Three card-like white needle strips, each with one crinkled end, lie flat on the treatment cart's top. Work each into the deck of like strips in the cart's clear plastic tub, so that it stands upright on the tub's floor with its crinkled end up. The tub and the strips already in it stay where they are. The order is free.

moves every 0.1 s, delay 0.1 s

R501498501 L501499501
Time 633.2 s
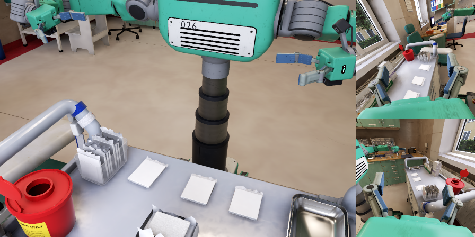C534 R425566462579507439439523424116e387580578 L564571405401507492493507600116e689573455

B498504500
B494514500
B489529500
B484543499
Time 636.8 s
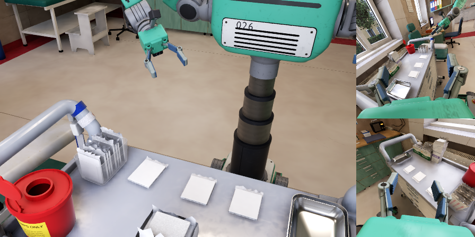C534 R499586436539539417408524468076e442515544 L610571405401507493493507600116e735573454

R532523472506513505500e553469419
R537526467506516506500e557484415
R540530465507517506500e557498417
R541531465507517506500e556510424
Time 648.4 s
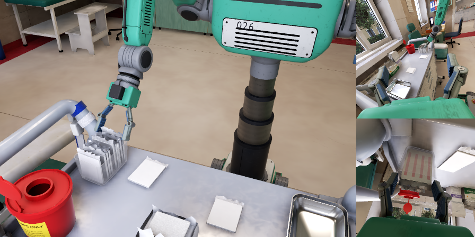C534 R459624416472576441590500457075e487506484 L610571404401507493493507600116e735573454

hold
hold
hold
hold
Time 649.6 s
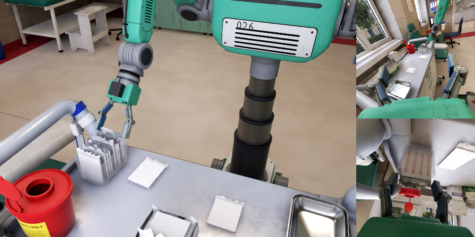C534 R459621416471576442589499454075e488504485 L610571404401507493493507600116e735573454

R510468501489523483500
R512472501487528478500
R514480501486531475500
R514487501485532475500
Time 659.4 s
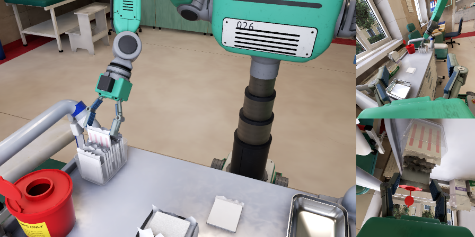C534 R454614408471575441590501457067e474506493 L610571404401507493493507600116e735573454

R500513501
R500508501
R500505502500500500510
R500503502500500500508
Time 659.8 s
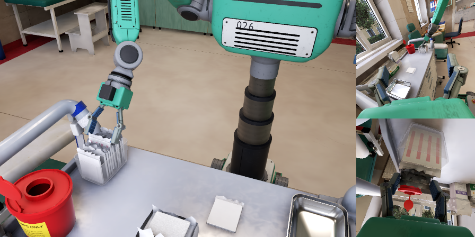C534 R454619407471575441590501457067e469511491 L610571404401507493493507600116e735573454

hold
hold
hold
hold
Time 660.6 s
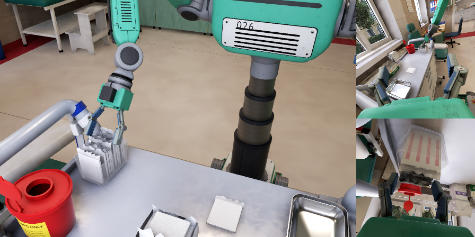C534 R455620408471575441590501457076e469511491 L610571404401507493493507600116e735573454

R501487501
R506477500499503498500
R511469498497507495500
R520466495494512490500e524480505
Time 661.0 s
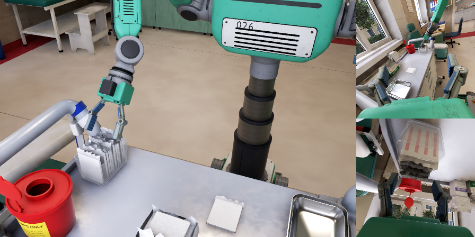C534 R456614407471575441589499454076e472508492 L610571404401507493493507600116e735573454

R527470493491518484500e517486505
R532480491488524479500e504496503
R534489489486529476500e492506499
R535496489485530475500
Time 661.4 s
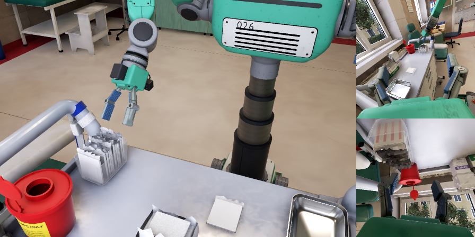C534 R468604403471574439569472434076e479501495 L610571404401507493493507600116e735573454

R534500490485530474500
R534503490484530473500
R535505490484530473500
R535507490484529473500
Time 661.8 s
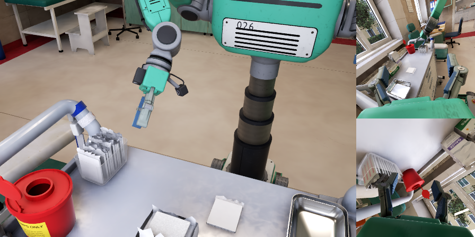C534 R482604399471571436520439423076e472508492 L610571404401507493493507600116e735573454

R535508489484529472500
R535509490484529471500
R535510490485529471500
R535512490485528472500
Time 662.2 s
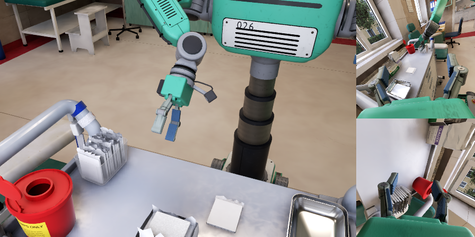C534 R497608394471568433463427442076e469518484 L610571404401507493493507600116e735573454

R535514489484528471500
R535516489484528471500
R536517490484527471500
R537519490484527470500
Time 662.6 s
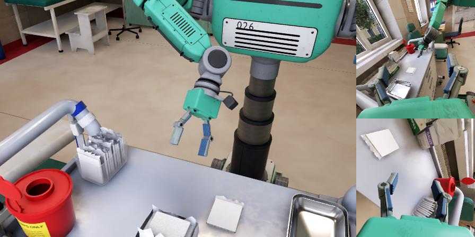C534 R512615389470566431420444481076e472532474 L610571404401507493493507600116e735573454

R537521489484527470500
R537525489485525472500
R535529490487521475500
R530530492490516480500
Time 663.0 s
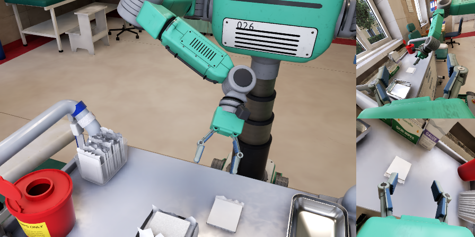C534 R528625384470563428405481523076e478549464 L610571404401507493493507600116e735573454

R524527494493511486500
R515520497496506493500
R508512499498502497500
R502504500
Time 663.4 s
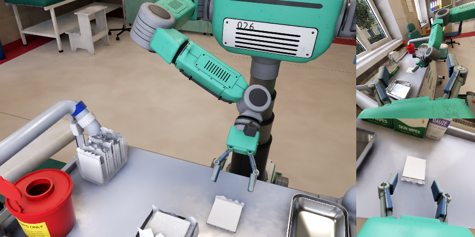C534 R537636381470562427407499537076e485564458 L610571404401507493493507600116e735573454

R500500501
hold
hold
R498501500
R498505498
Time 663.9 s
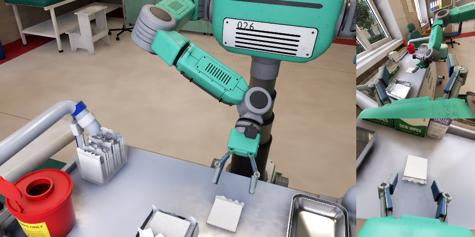C534 R537637381471562427407500537076e486565458 L610571404401507493493507600116e735573454

R497509496
R497511495
R496509494
R496507494
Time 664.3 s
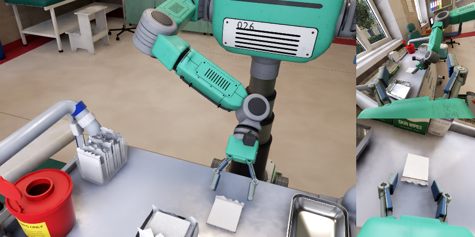C534 R536641379471562427407500537076e487568458 L610571404401507493493507600116e735573454

R497504495
R498502497
hold
hold
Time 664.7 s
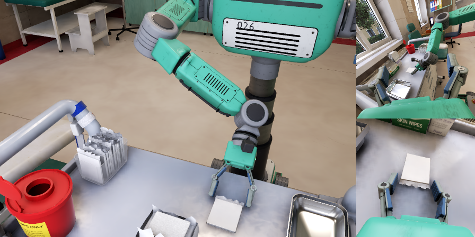C534 R535643376471562427407500537076e488570458 L610571404401507493493507600116e735573454

R499498501500500500485
hold
hold
R500499502
hold
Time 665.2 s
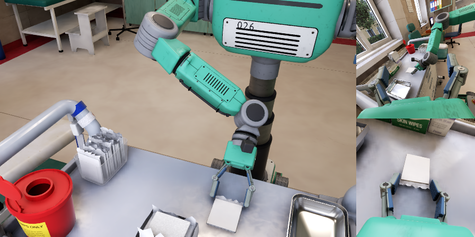C534 R535643376471562427407500537068e488569458 L610571404401507493493507600116e735573454

hold
R500495502
R499490502500499501490
R496478502501497503500
R492467503503495506500
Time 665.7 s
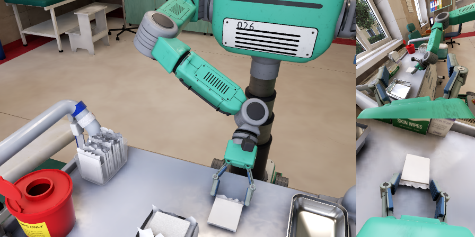C534 R535641376471561427407499536067e487568458 L610571404401507493493507600116e735573454

R487456504506490511500
R481451506509485517500
R474452508511481522500
R469456510513477525500
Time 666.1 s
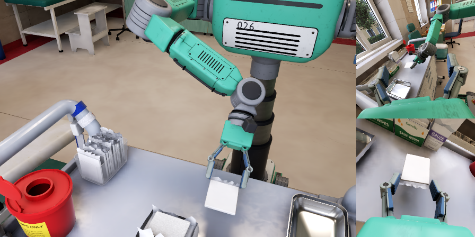C534 R530626378471563428404482523067e483554461 L610571404400507493493507600116e735573454

R466462510515475527500
R463466510515474528500
R463471511515473528500
R462475512515473527500
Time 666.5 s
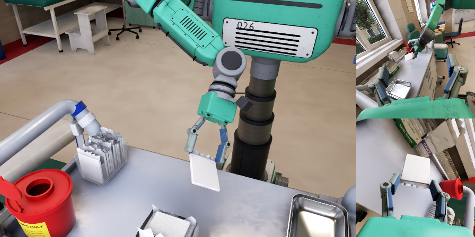C534 R517610381472566430417447484067e476535470 L610571404400507493493507600116e735573454

R462478512515473527500
R462480512515472527500
R461482511515471527500
R461483512515471526500
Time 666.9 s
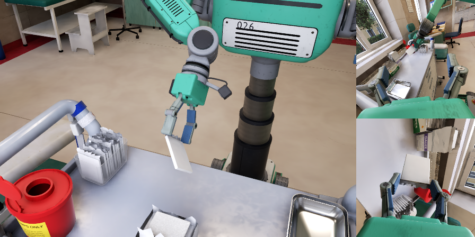C534 R501601385473570434456430444067e470522481 L610571404401507493493507600116e735573454

R461486512515471526500
R460487512515471526500
R459489512514470525500
R460490512514469525500
